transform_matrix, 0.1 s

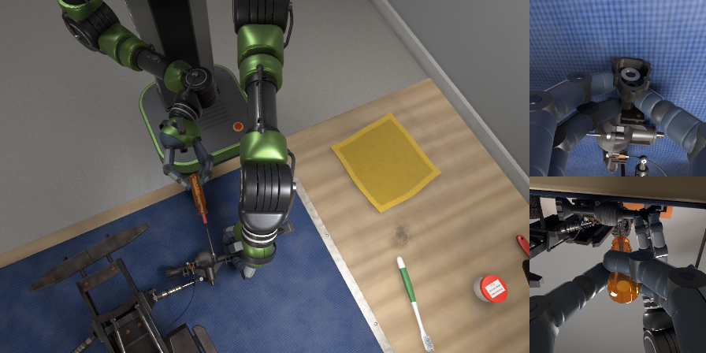R 580 -157 51, 98 -15 -10, 13 98 -17, 1, tips 0 -11 144, 12 -2 142, -12 16 145. L 745 -137 28, -15 -28 -95, 98 -14 -12, 9, tips 0 21 144, 12 -8 144, -12 -3 145. Camera 847 -165 722, -30 21 -93, 44 90 6
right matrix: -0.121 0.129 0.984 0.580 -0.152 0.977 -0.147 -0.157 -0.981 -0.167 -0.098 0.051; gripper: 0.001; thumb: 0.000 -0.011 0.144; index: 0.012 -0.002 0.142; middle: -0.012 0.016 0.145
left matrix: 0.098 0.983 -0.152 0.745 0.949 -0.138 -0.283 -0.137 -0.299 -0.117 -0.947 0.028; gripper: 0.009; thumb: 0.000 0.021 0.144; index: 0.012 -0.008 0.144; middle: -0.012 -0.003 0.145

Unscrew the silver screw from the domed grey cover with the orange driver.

right matrix: -0.023 0.190 0.981 0.580 0.495 0.855 -0.154 -0.155 -0.869 0.482 -0.114 0.048; gripper: 0.000; thumb: 0.000 0.020 0.124; index: 0.012 -0.004 0.141; middle: -0.012 -0.024 0.119
left matrix: 0.100 0.983 -0.155 0.744 0.949 -0.141 -0.281 -0.137 -0.298 -0.119 -0.947 0.027; gripper: 0.000; thumb: 0.000 -0.013 0.127; index: 0.012 0.025 0.121; middle: -0.012 0.017 0.133
